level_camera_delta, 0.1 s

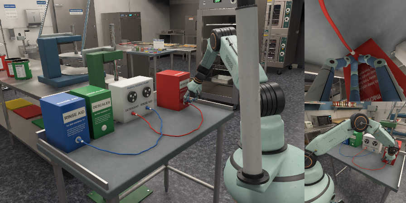R 211 517 1514, -35 89 28, -88 -42 22, 5, tips 0 -11 145, 12 10 146, -4 -1 141. Base. Camera 576, -1 32 95, 100 3 0

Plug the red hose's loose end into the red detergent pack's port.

R504501497500498499503t500494500i502498499m490509504 B500500500
